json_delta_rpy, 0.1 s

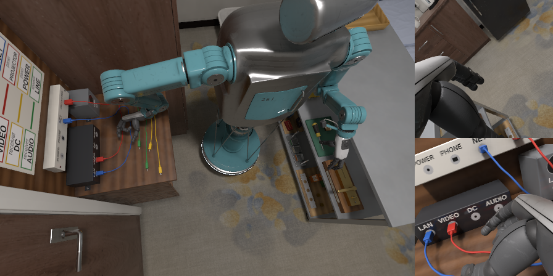R 66 -620 80, 75 -43 -50, -50 -87 -1, 33, tips 15 14 124, 15 80 125, 6 44 74. L 336 239 127, -6 0 -100, -100 0 6, 96, tips 15 12 123, 21 -106 124, 4 -106 125. Base. Camera 466 -369 994, -33 12 -94, 21 98 5

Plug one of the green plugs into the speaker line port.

{"right": {"position": {"x": -12.2, "y": 8.7, "z": -6.5}, "rotation": {"roll": 0.0, "pitch": 0.0, "yaw": 5.5}}}
